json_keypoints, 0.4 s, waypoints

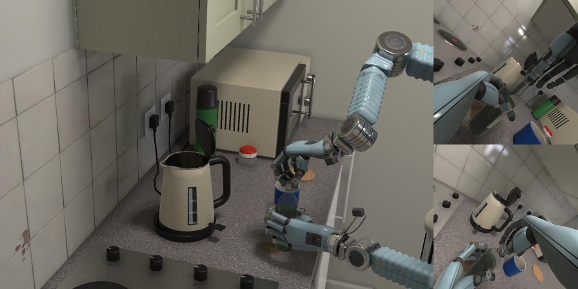R 421 218 205, 0 0 -100, 100 3 0, 11, tips 16 76 126, 25 103 127, 6 102 127, -11 97 123, -28 99 106. L 417 211 113, 65 -76 -9, -76 -65 0, 52, tips 16 -58 128, 25 -126 128, 7 -126 128, -11 -127 123, -28 -125 106. Camera -344 1413 943, 59 -69 -41, -75 -66 4
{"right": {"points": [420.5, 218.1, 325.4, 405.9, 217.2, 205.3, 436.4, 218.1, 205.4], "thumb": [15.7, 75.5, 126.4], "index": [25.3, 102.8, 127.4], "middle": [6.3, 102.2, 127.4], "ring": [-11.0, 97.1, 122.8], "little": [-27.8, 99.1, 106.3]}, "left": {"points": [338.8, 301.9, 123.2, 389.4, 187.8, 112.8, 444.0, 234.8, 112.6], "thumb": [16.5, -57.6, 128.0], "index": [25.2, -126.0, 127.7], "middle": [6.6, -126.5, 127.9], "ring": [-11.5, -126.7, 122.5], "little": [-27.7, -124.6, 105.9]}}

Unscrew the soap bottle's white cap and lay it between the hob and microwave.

{"right": {"points": [420.9, 217.4, 326.3, 412.0, 212.2, 206.3, 429.5, 221.8, 206.2], "thumb": [17.7, 91.5, 120.4], "index": [23.3, 90.8, 124.4], "middle": [6.3, 95.3, 125.3], "ring": [-11.0, 97.0, 122.9], "little": [-27.8, 98.9, 106.2]}, "left": {"points": [354.2, 314.6, 123.5, 390.8, 197.4, 112.3, 439.9, 226.7, 112.2], "thumb": [16.4, -64.8, 127.6], "index": [24.7, -117.4, 127.4], "middle": [6.5, -122.0, 127.5], "ring": [-11.4, -124.1, 122.4], "little": [-27.7, -124.5, 106.0]}}
